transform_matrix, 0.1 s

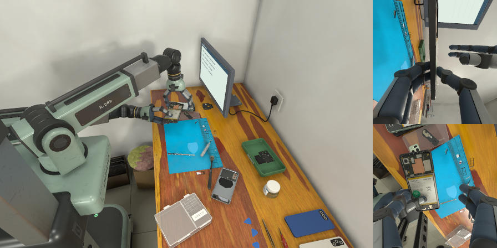R 358 -595 180, -4 -8 -100, -43 -90 9, 97, tips 0 -58 146, 12 56 147, -12 56 147. L 343 -549 126, -34 -94 0, 0 0 100, 1, tips 0 9 144, 12 -9 146, -12 -8 146. Camera -467 -507 796, 74 -11 -67, -15 -99 0
right matrix: 0.903 -0.427 -0.042 0.358 -0.429 -0.899 -0.081 -0.595 -0.003 0.091 -0.996 0.180; gripper: 0.097; thumb: 0.000 -0.058 0.146; index: 0.012 0.056 0.147; middle: -0.012 0.056 0.147
left matrix: 0.940 0.001 -0.341 0.343 -0.341 -0.004 -0.940 -0.549 -0.003 1.000 -0.003 0.126; gripper: 0.001; thumb: 0.000 0.009 0.144; index: 0.012 -0.009 0.146; middle: -0.012 -0.008 0.146

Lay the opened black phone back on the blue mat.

right matrix: 0.933 -0.354 -0.058 0.377 -0.358 -0.932 -0.060 -0.568 -0.032 0.077 -0.997 0.171; thumb: 0.000 -0.057 0.146; index: 0.012 0.057 0.147; middle: -0.012 0.057 0.147
left matrix: 0.940 0.001 -0.341 0.343 -0.341 -0.003 -0.940 -0.549 -0.002 1.000 -0.002 0.126; gripper: 0.000; thumb: 0.000 -0.021 0.126; index: 0.012 0.023 0.125; middle: -0.012 0.020 0.129
